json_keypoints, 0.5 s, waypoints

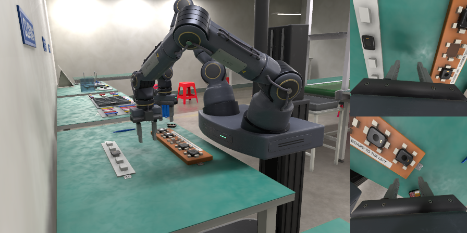R 259 -324 67, 0 0 -100, 65 -76 0, 48. L 427 -81 67, 0 0 -100, -100 -1 0, 44. Base. Camera 693 865 388, -36 -90 -24, -92 38 -4
{"right": {"points": [258.9, -323.7, 186.5, 236.9, -297.6, 66.5, 281.5, -349.6, 66.6]}, "left": {"points": [427.5, -81.0, 187.1, 395.0, -81.0, 67.1, 459.5, -80.2, 67.0]}, "base": [0.0, 0.0, 0.000]}

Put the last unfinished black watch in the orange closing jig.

{"right": {"points": [223.7, -360.1, 183.2, 226.3, -325.8, 63.3, 222.0, -394.1, 63.2]}, "left": {"points": [531.4, -112.8, 170.9, 499.6, -112.9, 50.8, 564.1, -112.1, 51.1]}, "base": [0.0, 0.1, 0.000]}
